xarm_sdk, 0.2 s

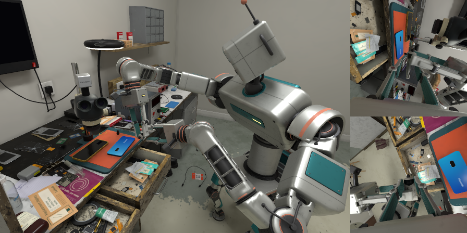R 722 -78 247, -6 36 -93, 54 -77 -34, 33. L 689 -79 234, 46 -82 -34, 17 -30 94, 42. Camera 894 608 654, -39 -82 -43, -91 41 3
right.set_servo_cartesian([721.9, -77.7, 246.9, -160.1, -8.5, 31.7])
right.set_gripper_position(196)
left.set_servo_cartesian([689.3, -78.7, 234.4, 109.9, 0.0, 29.4])
left.set_gripper_position(247)

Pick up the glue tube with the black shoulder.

right.set_servo_cartesian([721.9, -77.7, 247.1, -160.1, -8.6, 31.7])
right.set_gripper_position(190)
left.set_servo_cartesian([694.0, -86.9, 230.6, 109.8, -0.1, 29.5])
